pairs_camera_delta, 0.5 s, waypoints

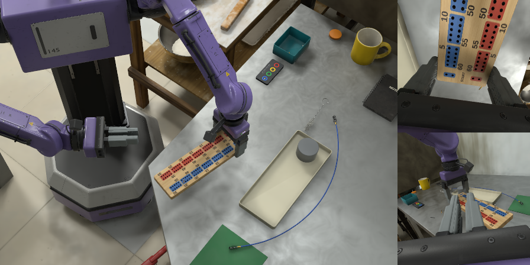R -166 9 1496, 100 -3 3, 4 85 -53, 12. L 84 23 1622, -1 52 85, -62 -68 40, 80. Camera 1485, 1 -52 -85

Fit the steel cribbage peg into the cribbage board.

R: position x=+0 y=+0 z=+0 rotation rx=+0.0 ry=+0.1 rz=+0.1 | L: position x=+3 y=+2 z=+56 rotation rx=+0.0 ry=-7.8 rz=-12.0 grip=-10
